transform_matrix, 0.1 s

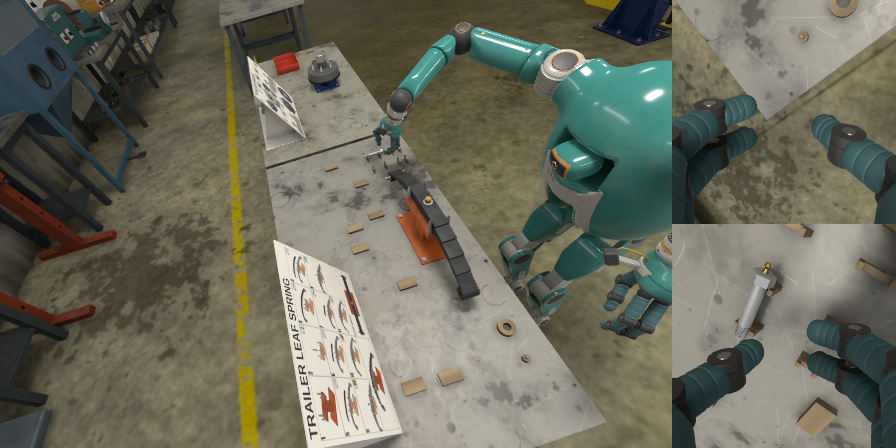R 520 -478 95, 18 -31 -93, -46 81 -36, 27, tips 0 -22 144, 12 22 146, -12 23 146. L 387 372 254, 28 13 -95, -64 -71 -28, 35, tips 0 27 146, 12 -25 147, -12 -25 147. Base. Camera 840 476 864, -4 -64 -77, -95 26 -17
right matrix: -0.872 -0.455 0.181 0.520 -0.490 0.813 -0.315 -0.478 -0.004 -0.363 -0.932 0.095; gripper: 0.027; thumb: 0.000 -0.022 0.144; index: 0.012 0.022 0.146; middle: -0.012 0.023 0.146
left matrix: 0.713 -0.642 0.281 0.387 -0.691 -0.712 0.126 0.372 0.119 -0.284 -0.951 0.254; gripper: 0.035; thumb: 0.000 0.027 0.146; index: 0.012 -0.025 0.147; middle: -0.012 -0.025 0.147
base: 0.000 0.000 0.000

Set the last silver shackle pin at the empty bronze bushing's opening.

right matrix: -0.938 -0.321 0.132 0.529 -0.347 0.875 -0.337 -0.495 -0.008 -0.362 -0.932 0.092; gripper: 0.024; thumb: 0.000 -0.022 0.145; middle: -0.012 0.022 0.146
left thumb: 0.000 0.026 0.146; middle: -0.012 -0.025 0.146
